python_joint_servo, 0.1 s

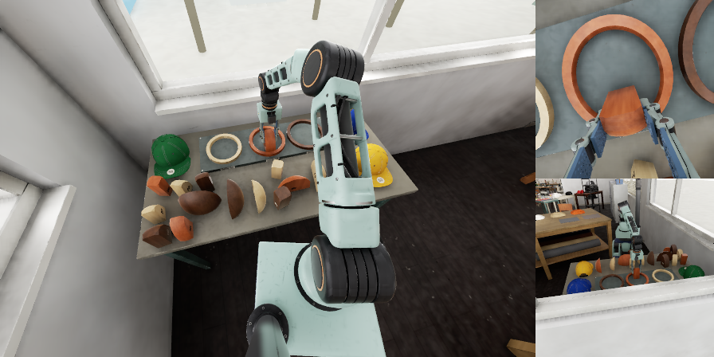R joints -3 59 21 70 -22 55 11, 632 153 91, 0 0 -100, 27 -96 0, 49. Torso joints 410. Base. Camera -11 138 732, 53 2 -85, 4 -100 0
arm.servo_j([-0.049, 1.021, 0.360, 1.224, -0.380, 0.958, 0.193])
arm.gripper.move(0.049)
torso.move(0.410)
base.move(0.000, 0.000, 0.000)

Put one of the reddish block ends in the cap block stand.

arm.gripper.move(0.062)
